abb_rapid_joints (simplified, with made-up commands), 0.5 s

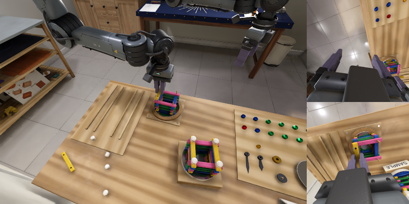R joints 6 -5 -19 85 -46 -94 -50, 403 -34 123, 0 0 -100, 89 45 0, 13. L joints 29 1 1 71 3 -100 -5, 594 270 220, 0 0 -100, 0 -100 0, 94. Torso joints 633. Base. Camera 705 -351 556, -48 44 -76, 70 71 -3
T_ROB_R: MoveAbsJ [6.1,-5.4,-19.5,85.1,-46.3,-94.0,-50.5], v10, fine, tool0;
T_ROB_R: g_MoveTo 13.1;
T_ROB_L: MoveAbsJ [29.3,1.3,1.2,70.9,3.3,-100.2,-4.9], v10, fine, tool0;
T_ROB_L: g_MoveTo 94.0;
Set_torso [632.5];
Set_base [0.0,0.0,0.0];

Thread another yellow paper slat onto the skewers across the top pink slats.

T_ROB_R: MoveAbsJ [7.6,-2.8,-22.9,81.3,-44.7,-89.2,-48.8], v50, fine, tool0;
T_ROB_R: g_MoveTo 10.2;
Set_base [0.0,-0.1,0.0];
